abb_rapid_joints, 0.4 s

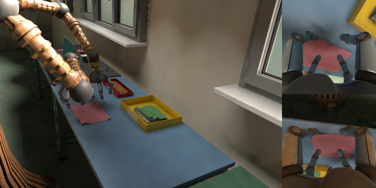R joints 28 40 -103 112 39 -99 35, 406 75 127, 0 0 -100, 62 78 0, 99, tips 0 -59 179, 60 0 179, 0 59 179, -60 0 179. L joints 38 83 -130 103 58 -47 -116, 633 168 110, 19 -7 -98, 93 -30 20, 100, tips 0 60 179, 60 0 179, 0 -60 179, -59 0 179. Torso joints 549. Base. Camera 93 -1316 808, 46 79 -40, 87 -48 6
T_ROB_R: MoveAbsJ [27.7,40.1,-102.9,112.3,39.1,-99.2,34.6], vmax, fine, tool0;
T_ROB_R: g_MoveTo 99.3;
T_ROB_R: Set_thumb [0.0,-59.5,178.9];
T_ROB_R: Set_index [60.0,-0.2,178.7];
T_ROB_R: Set_middle [0.0,59.4,178.9];
T_ROB_R: Set_ring [-59.5,0.2,178.8];
T_ROB_L: MoveAbsJ [37.7,83.4,-130.4,102.9,58.3,-46.7,-115.7], vmax, fine, tool0;
T_ROB_L: g_MoveTo 100.0;
T_ROB_L: Set_thumb [0.0,59.9,179.1];
T_ROB_L: Set_index [59.6,-0.1,178.8];
T_ROB_L: Set_middle [0.0,-59.8,179.3];
T_ROB_L: Set_ring [-59.4,0.2,179.1];
Set_torso [548.7];
Set_base [0.0,0.0,0.0];

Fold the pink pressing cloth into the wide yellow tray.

T_ROB_R: MoveAbsJ [23.0,37.4,-100.3,107.0,37.0,-97.3,37.6], vmax, fine, tool0;
T_ROB_R: g_MoveTo 99.4;
T_ROB_R: Set_thumb [0.0,-59.6,178.9];
T_ROB_R: Set_middle [0.0,59.5,178.8];
T_ROB_R: Set_ring [-59.4,0.2,178.8];
T_ROB_L: MoveAbsJ [31.2,82.0,-128.8,94.4,70.7,-49.1,-138.2], vmax, fine, tool0;
T_ROB_L: Set_thumb [0.0,59.9,179.0];
T_ROB_L: Set_index [59.7,-0.1,178.8];
T_ROB_L: Set_middle [0.0,-59.9,179.2];
T_ROB_L: Set_ring [-60.2,0.2,179.0];
Set_base [-0.1,0.0,0.0];
